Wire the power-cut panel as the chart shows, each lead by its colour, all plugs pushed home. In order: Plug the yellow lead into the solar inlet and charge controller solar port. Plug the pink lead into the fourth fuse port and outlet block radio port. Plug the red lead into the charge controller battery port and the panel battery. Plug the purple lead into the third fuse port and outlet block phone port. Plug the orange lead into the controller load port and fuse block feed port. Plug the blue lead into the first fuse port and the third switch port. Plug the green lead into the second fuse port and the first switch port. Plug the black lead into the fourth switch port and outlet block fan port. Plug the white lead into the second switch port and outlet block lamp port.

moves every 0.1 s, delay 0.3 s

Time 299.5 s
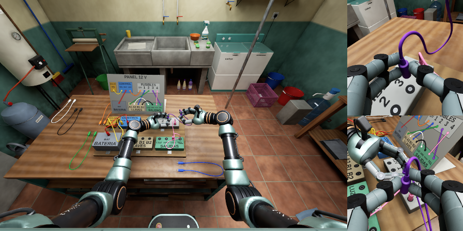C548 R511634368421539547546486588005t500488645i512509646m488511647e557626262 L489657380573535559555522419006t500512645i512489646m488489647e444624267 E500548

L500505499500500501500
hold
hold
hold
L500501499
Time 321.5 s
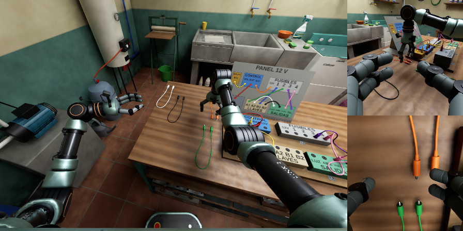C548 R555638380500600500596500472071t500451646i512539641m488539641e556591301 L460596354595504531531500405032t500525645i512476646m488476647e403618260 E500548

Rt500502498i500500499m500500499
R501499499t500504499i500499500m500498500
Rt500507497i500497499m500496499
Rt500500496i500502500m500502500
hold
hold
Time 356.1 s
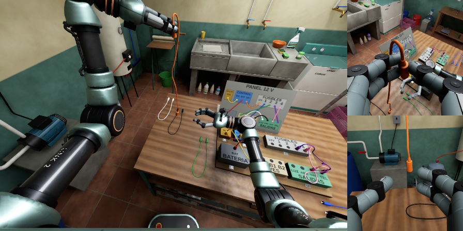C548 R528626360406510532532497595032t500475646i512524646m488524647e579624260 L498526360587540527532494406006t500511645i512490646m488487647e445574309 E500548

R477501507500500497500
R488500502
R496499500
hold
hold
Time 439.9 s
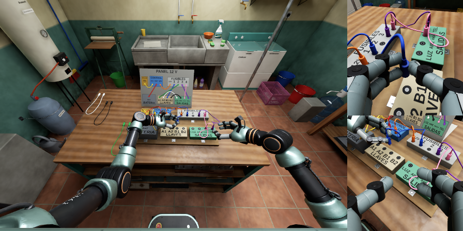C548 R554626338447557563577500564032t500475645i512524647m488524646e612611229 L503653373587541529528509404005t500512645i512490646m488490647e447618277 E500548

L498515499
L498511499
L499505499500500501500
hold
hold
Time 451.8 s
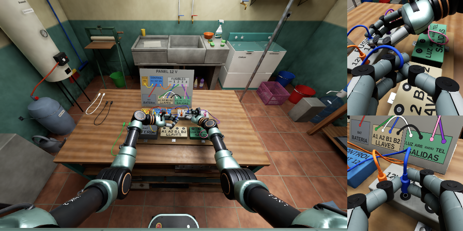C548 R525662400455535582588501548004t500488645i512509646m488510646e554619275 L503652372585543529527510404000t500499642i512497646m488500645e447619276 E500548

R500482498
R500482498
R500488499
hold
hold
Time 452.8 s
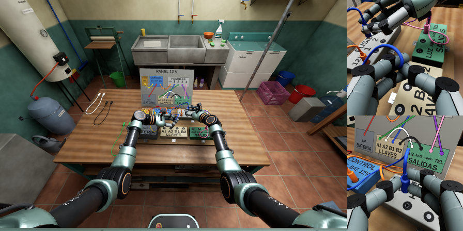C548 R525651400453535581587502550005t500487645i512509647m488510646e554620273 L503651372585543529527510404000t500499642i512497646m488500645e448618276 E500548

R495435493499484504500t500519491i500485493m500486494 L496481499502501499500
R493433489500484503500t500521489i500483492m500485493 L495480498503501499500
R492435486500485502500t500522489m500484493 L494481496503501498500
R491438483500486501500 L493483495503502498500
R490438481500486500500 L492483494504502498500
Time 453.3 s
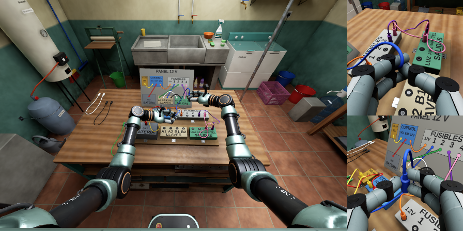C548 R523617399429532563568509573005t500488645i512509647m488510646e563611285 L501642373587542528526511404000t500499642i512497646m488500645e446619276 E500548

R489439479499487499500 L491484494505502497500
R488440477499488498500 L489486492505503497500
R486439475500489498500t500516492i500486494m500488495 L488487491506504497500
R485440473500490497500t500515493i500487494m500489495 L487488491507504497500
R484442472500492497500 L486490490508503497500
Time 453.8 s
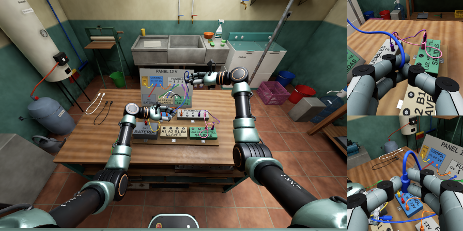C548 R518584390416532543548510587004t500488645i512509647m488510646e564601295 L497633370589536528523517404000t500499642i512498645m488500645e443620274 E500548

R483443471500494497500 L486491489508503496500
R481443469500495496500 L485492489508504496500
R480444469500496496500 L485492490508504496500
R479445469 L485493489509503496500
R479448469500500499500 L485494489509502496500
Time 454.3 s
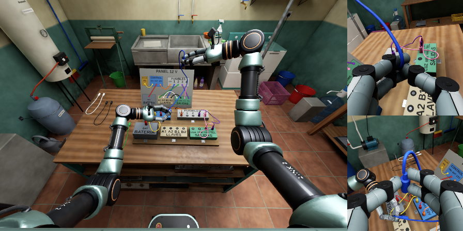C548 R510553375412537530535508593005t500488645i512509647m488510646e559587303 L491628366593527526519528406000t500499642i512498645m488500645e436622271 E500548

R482458473500501499500 L488495491507502497500
R488471481 L493496494504502498500
R494484490 L497498497502501499500t500498500
hold
hold
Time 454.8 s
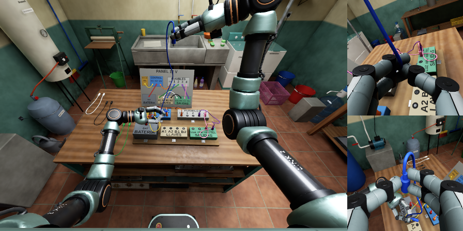C548 R500528361413541529534506594005t500488645i512509647m488510646e551574308 L484625361595518525516540410000t500499642i512499645m488500645e430624267 E500548

Li500505498m500504498
Lt500498499
hold
R501499497
R501499497 L501499498m500505498
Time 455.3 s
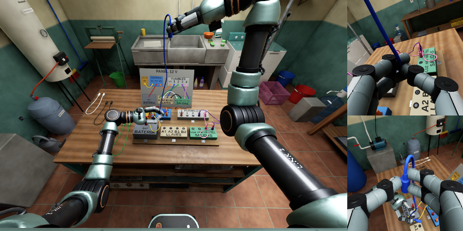C548 R498526360413541529534507594005t500488645i512509647m488510646e550574308 L483625361595517525516541410000t500499642i512498645m488499645e429624267 E500548

hold
hold
hold
Lm500504498
Lt500504501i500499500m500498500
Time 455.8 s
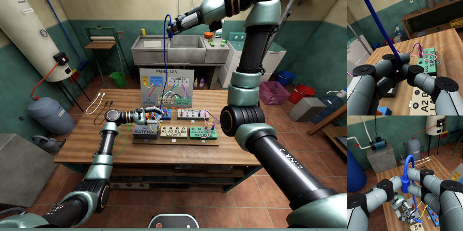C548 R499526359413541529534506594005t500488645i512509647m488510646e550574308 L483625361595517525516541410000t500499642i512499646m488500645e429624267 E500548

Lt500517503i500487501m500485501
Lt500522503i500479501m500479501
Lt500523504i500479501m500478502
Lt500517502
hold
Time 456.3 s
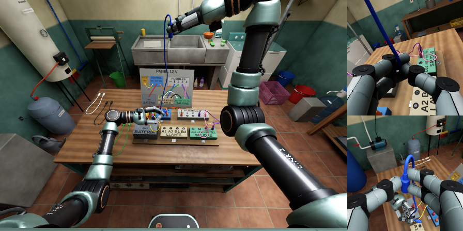C548 R499526359413541529534506594005t500488645i512509647m488510646e550574308 L483625361595517525516541410000t500502642i512495645m488497645e429624267 E500548

hold
Lt500501500m500498500
hold
hold
hold
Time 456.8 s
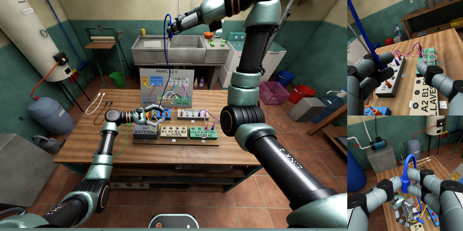C548 R499526359413541529534506594005t500488645i512509647m488510646e550574308 L483625361595517525516541410031t500525645i512476647m488477647e429624267 E500548

hold
hold
hold
hold
L499499498
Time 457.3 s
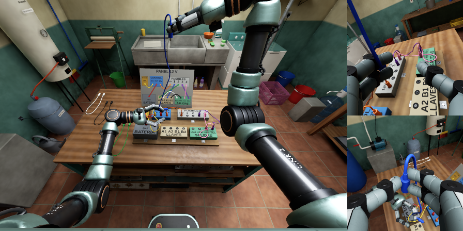C548 R499526359413541529534506594005t500488645i512509647m488510646e550574308 L483625361595517525516541410032t500525646i512476647m488476647e429624267 E500548

L492499496497499497500
L482500492492497494500
L472500488488496492500
L465500486485496490500
L464498486484496489500
L465497486484496489500
L473496488487497491500
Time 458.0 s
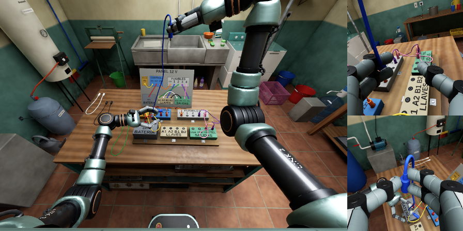C548 R499526359413541529534506594005t500488645i512509647m488510646e550574308 L474625358596512527523527407032t500525646i512476647m488476647e423624263 E500548

L482497491491498493500
L491498494495499496500
hold
hold
hold
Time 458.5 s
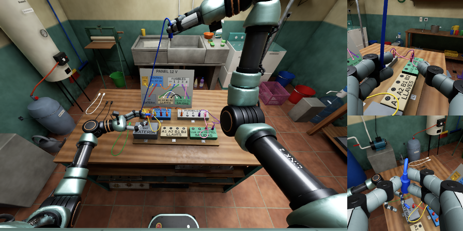C548 R499526360413541529534506594005t500488645i512509647m488510646e550574308 L460623352595504530530500405032t500525646i512476647m488476647e409623255 E500548

R501499498
hold
hold
L506497500494500498500
L513495501487500496500
L519492502481500494500
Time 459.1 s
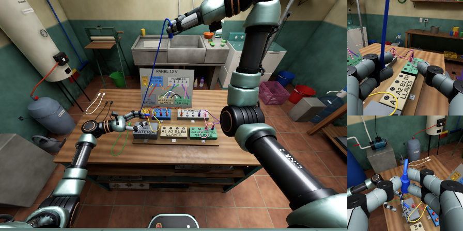C548 R499526359413541529534506594005t500488645i512509647m488510646e550574308 L459623352595504530530500405032t500525646i512476647m488476647e409623255 E500548

L523490503477500493500m500499499
L525488503475499492500
L524488502475499492500
L523487502475499492500m500500501
L522487503474499492500
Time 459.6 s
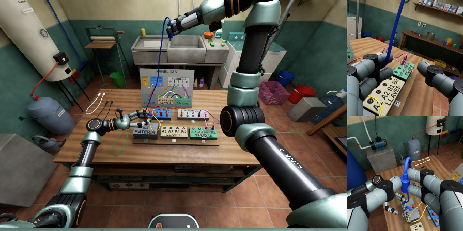C548 R499526359413541529534506594005t500488645i512509647m488510646e550574308 L468620354596504529529469409032t500525646i512476647m488476646e416625257 E500548

L521486503475499492500
L521486502475499492500
L521485502475498492500
L520484502476498493500
L516487501480499494500
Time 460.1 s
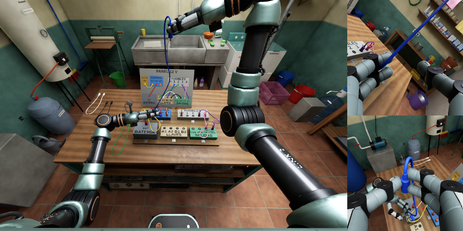C548 R499526359413541529534506594005t500488645i512509647m488510646e550574308 L479614356596503529523428435032t500525646i512476647m488476647e425626260 E500548

L511491501486499495500
L505495500
L501497499498500499500
hold
hold
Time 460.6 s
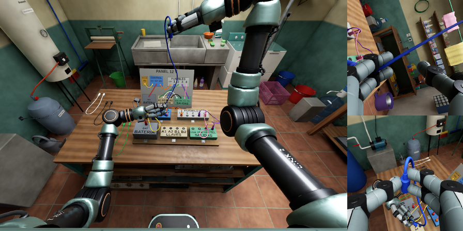C548 R499526359413541529534506594005t500488645i512509647m488510646e550574308 L488608357595503531515408465032t500525646i512476647m488476647e432626262 E500548

L490503495
L478506492
L467510488
L462511486501500500500
L463513487506500502500
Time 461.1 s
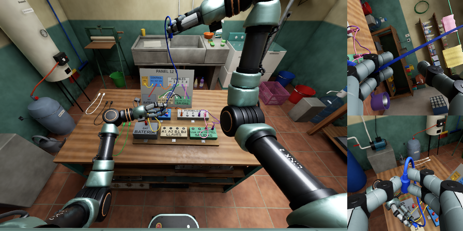C548 R499526359413541529534506594005t500488645i512509647m488510646e550574308 L486608357595503530514407465032t500525646i512476647m488476647e430626261 E500548

L468513490513501504500
L479511495519501506500
L487509498523501508500
L492507499525501508500
L493506500525501508500
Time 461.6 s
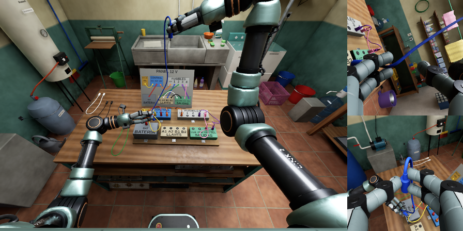C548 R499526359413541529534506594005t500488645i512509647m488510646e550574308 L467616351595503530518413454032t500525646i512476647m488476647e412624254 E500548

L494506500525501508500
L495505500525501508500
L496505500526501508500
L496505500525501508500
L496505501525501509500
